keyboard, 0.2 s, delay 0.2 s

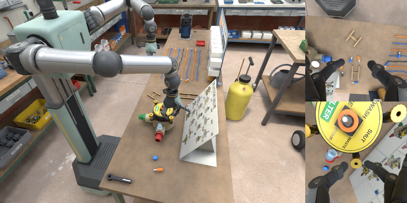R 71 694 676, 0 100 0, 89 0 45, 33, tips 0 -26 145, 23 100 131, 0 25 147, -23 102 130. L -29 571 1071, 1 100 0, 22 -1 98, 48, tips 0 34 145, 23 -102 129, 0 -32 147, -23 -103 129. Base. Camera 857, -3 65 76, 100 5 0

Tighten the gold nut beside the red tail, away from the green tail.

R> f5 s1 q6 x11 thumb 0 6 -2 index 0 -2 2 middle 0 -10 -3 L> x1
